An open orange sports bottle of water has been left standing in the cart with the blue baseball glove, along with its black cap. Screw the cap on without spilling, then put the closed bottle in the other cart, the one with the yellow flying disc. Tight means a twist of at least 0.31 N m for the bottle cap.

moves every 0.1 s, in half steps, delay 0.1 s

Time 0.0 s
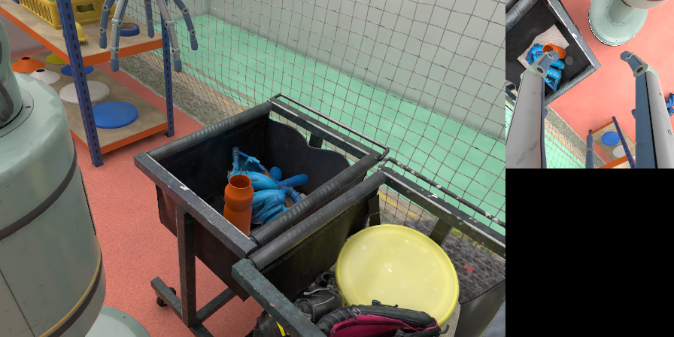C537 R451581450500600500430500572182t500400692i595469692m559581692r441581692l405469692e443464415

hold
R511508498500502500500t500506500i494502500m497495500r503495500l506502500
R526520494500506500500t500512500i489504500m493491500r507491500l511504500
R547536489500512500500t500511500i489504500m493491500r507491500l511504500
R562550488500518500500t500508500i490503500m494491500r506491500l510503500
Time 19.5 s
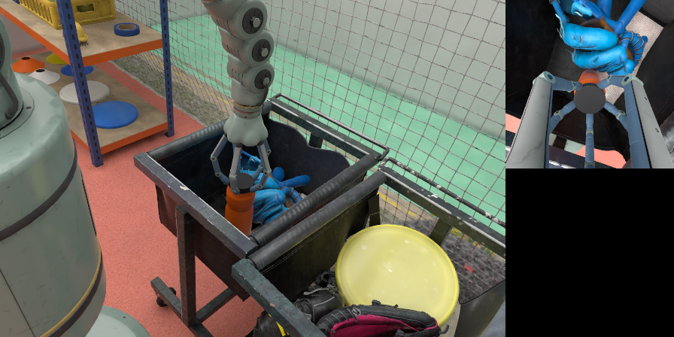C537 R505651430500600501525501403052t500467690i532490691m519526690r482525691l469490690e483527413

hold
R498504499
R500508497499504502500
R498514499497510500500
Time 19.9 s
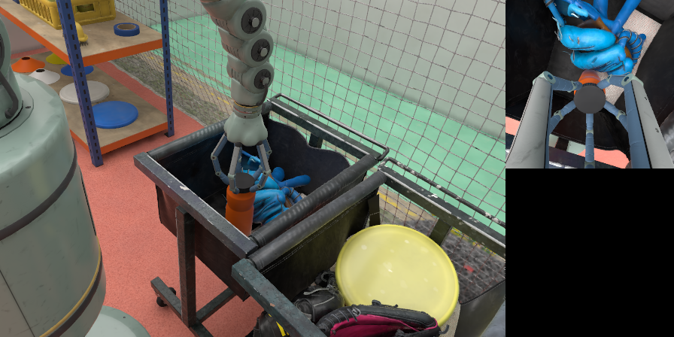C537 R505651430500600501523501403052t500466690i532490691m519526690r482525691l469490690e483527414

R498518496497518500500e499514509
R496520495499526502500e508512503
R495520494499530502500e508512503
R495520494499532502500
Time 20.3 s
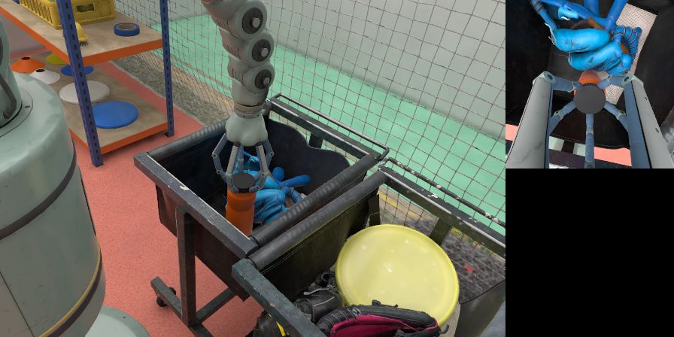C537 R505651430500600500508500400052t500467690i532490691m519526690r482525690l469490690e484527414

R495520497499532502500
R495520497499528502500e505514506
R495520497499518502500
hold
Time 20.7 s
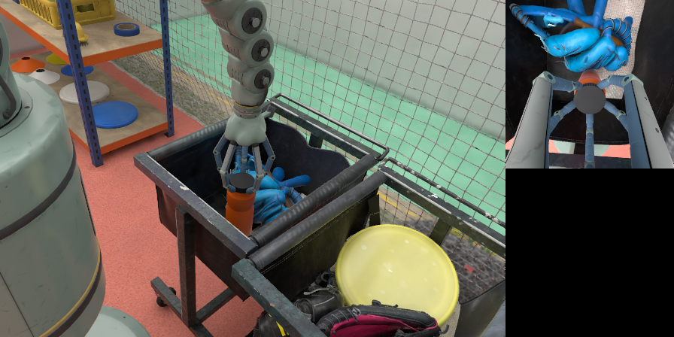C537 R505651430500600500491500400052t500467690i532490691m519526690r482525690l469490690e484527414

R496520495
hold
R496520495497504500500
R496522495497512500500
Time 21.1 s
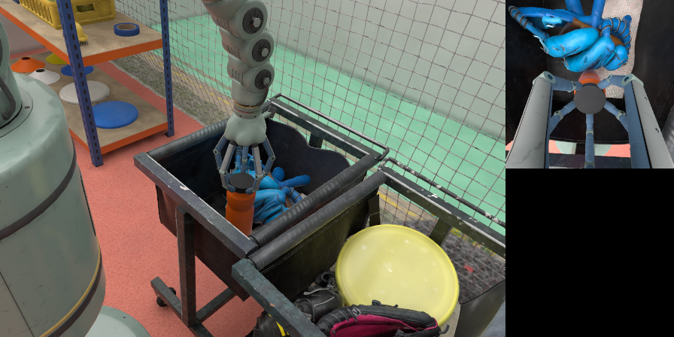C537 R505651430500600500490500400052t500467690i532490691m519526690r482525690l469490690e484527414

R496524495499522502500
R496524495499532502500
R496524495499536502500e498520506
R495524494499526502500e505516503
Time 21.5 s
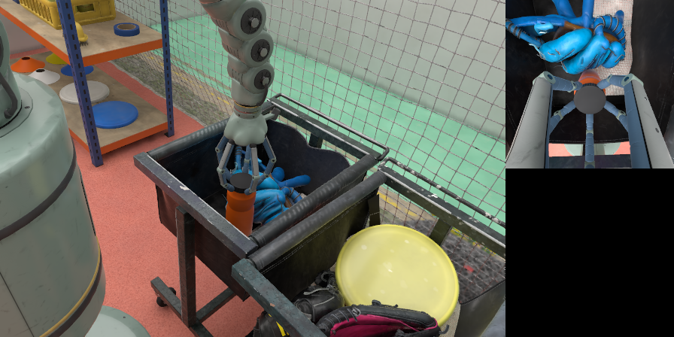C537 R505651430500600500475501403052t500467690i532490691m519526690r482525690l469490690e483528414

hold
hold
hold
R495500494e507496497
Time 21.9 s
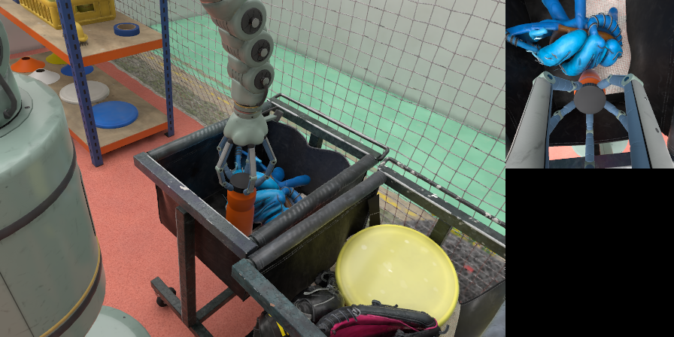C537 R505651430501600501469501405052t500466690i532490691m519526690r482525690l469490690e483528414

R495474494e510470485
R496436495e518438471
R502400497e515412457
R506384492e517404451
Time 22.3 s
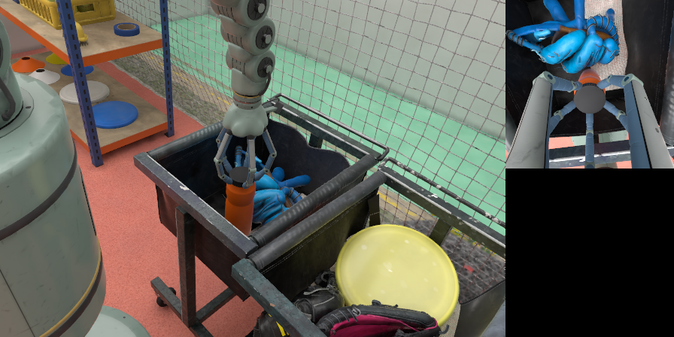C537 R504640429500600500468500405052t500467690i532490691m519526690r482525691l469490690e486517408

R508382489e517402451
R508386486e512406455
R509386484
R508386486499498502500
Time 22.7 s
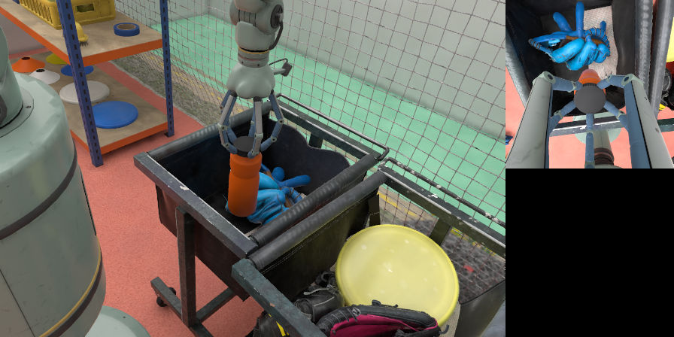C537 R506616426501600500467500406052t500467690i532490691m519526690r482525691l469490690e488497398

R508386486
R514388480
R521392473500498500500
R533404460501498498500
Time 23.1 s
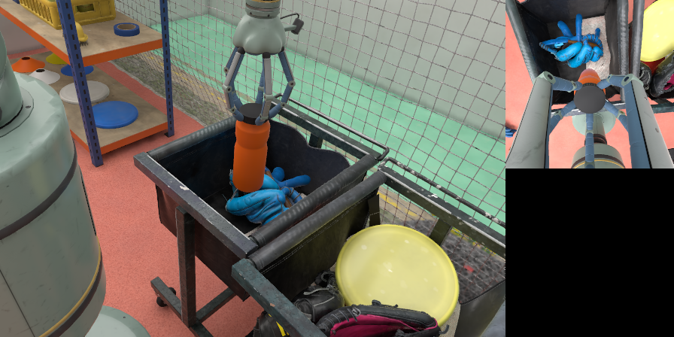C537 R508596423501600500468500405052t500467690i532490691m519526690r482525691l469490690e487484391

R544416445502496497500
R555440431502494497500
R563460424503494495500
R567482418503494492500
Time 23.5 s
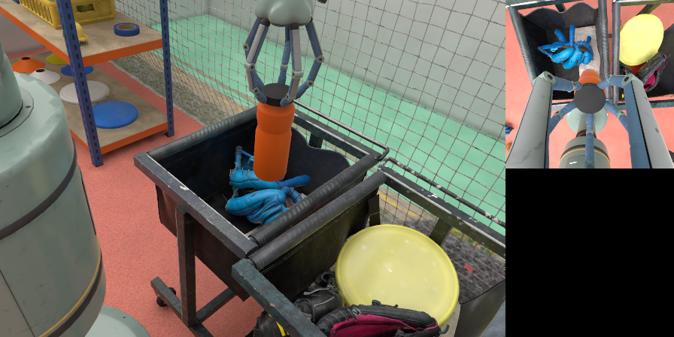C537 R520580408504600503472504404052t500467690i532490691m519526690r482525691l469490690e488473372

R570496417503494492500
R570504417503494492500
R570508417504494491500
R570510417505494489500
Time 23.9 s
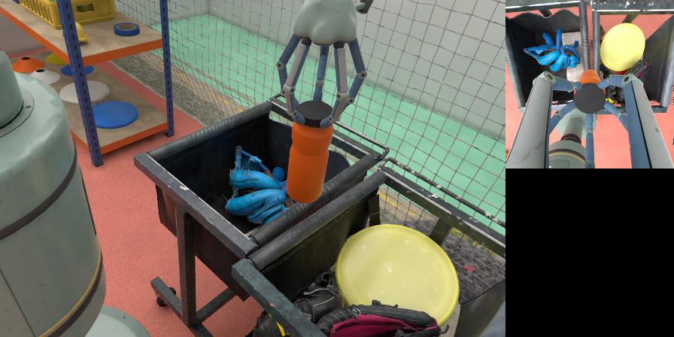C537 R534581393508599506476508403052t500467690i532490691m519526690r482525691l469490690e491475362

R567518418504494491500e522516447
R564532420504494488500
R557548423504496488500
R545562432506496487500
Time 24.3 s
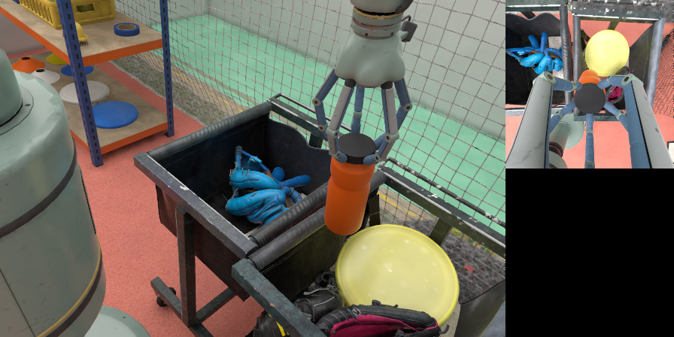C537 R550588374515598511482514403052t500467690i532490691m519526690r482525691l469490690e497483348

R538578439506496487500e524546451
R524590451506498487500e530548457
R513598458506498487500e523560457
R503596471506498487500e515568464
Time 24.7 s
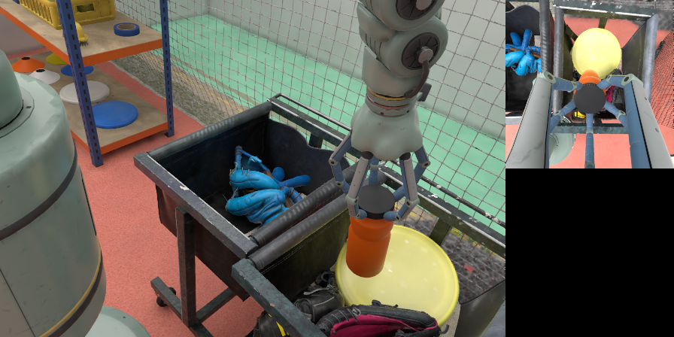C537 R556604364521597515485518403052t500467690i532490691m519526690r482525691l469490690e501491341

R503592475505500489500e514564473
R499574484506500492500e514556480
R498550489505500493500e509538484
R498524496e504518491
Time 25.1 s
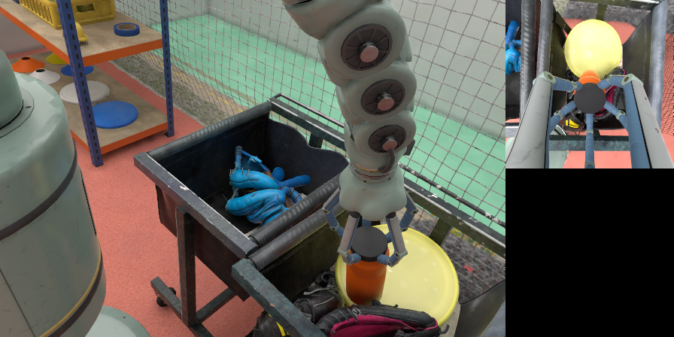C537 R557623358527595518487522403052t500467690i532490691m519526690r482525691l469490690e505506335

Re501506496
hold
hold
R500514503502500497500
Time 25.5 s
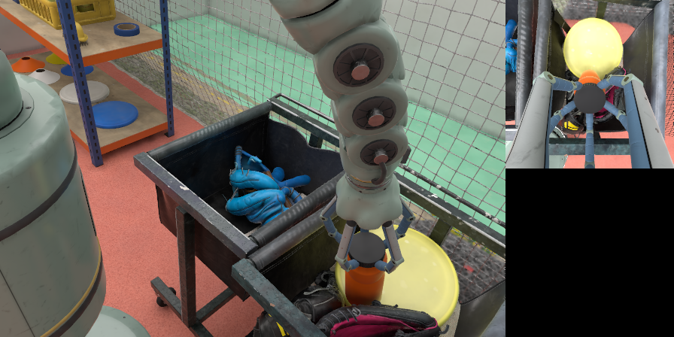C537 R557624358528594518487523403052t500467690i532490691m519526690r482525691l469490690e505507335

R503530502e510530507
R503536502e515532513
R503532502e512530514
R503526502e509526511
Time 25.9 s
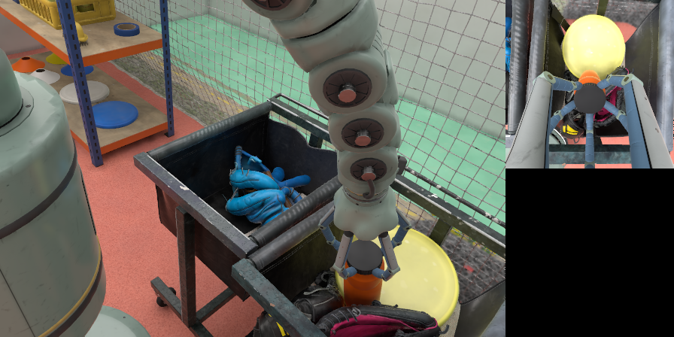C537 R557631359528594519488523404052t500467690i532490691m519526690r482525691l469490690e507513338

R503520502e509520509
hold
R500500500
hold
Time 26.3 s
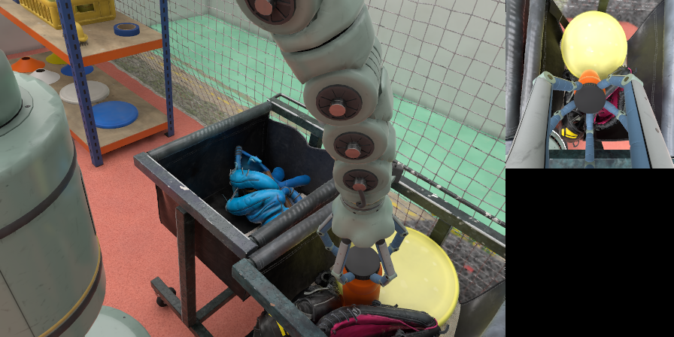C537 R558634359528594519488523404052t500467690i532490691m519526690r482525691l469490690e508516339

hold
R502502501500500500500t500533488i455515480m472463480r527463480l543515481
R500504500t500512497i484505496m490486496r510487496l516505496
R497504498t500499500i501500500m500500501r500500501l500500501
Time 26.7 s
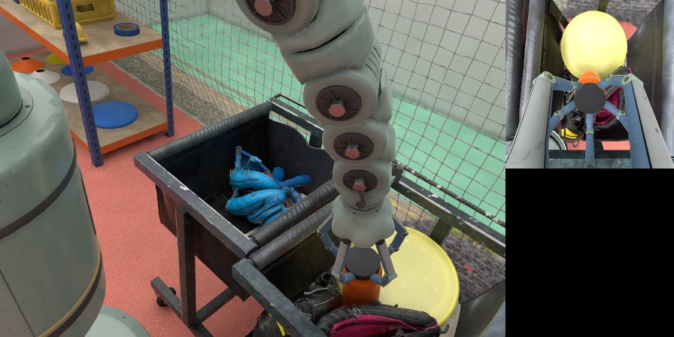C537 R558634359528594519488523404053t500466690i532490691m519526690r482525691l469490690e508516339

R493506495t500499500m501501500r499501500l499500500
R492506494t500499500i501500500l499500500e506498487
R489506495t500498500i501500500m501501499r499501499l499500499
R487506494t500494500i505498500m503505500r496505500l495498500
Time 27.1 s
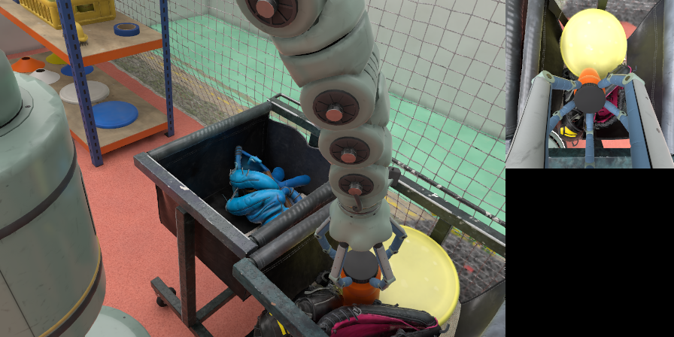C537 R557635358529594519487523404058t500464691i535489691m521528691r480528691l466489691e508516337

R488502496t500488500i512496500m508511500r492511500l488496500
R489484495t500484501i516495500m511515500r490514500l484495501
R485460497t500486500i514495500m509513500r491513500l485495500
R480438498t500492500l491497500
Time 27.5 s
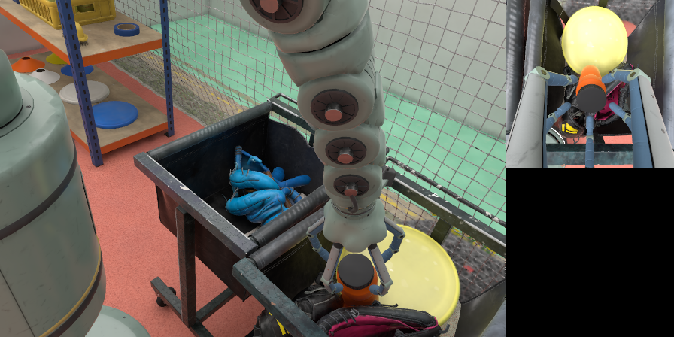C537 R554633357529594519487523404089t500449691i548484691m530541691r471540691l453485691e508514335

R474426499
R468414500
R470410498
R474424499
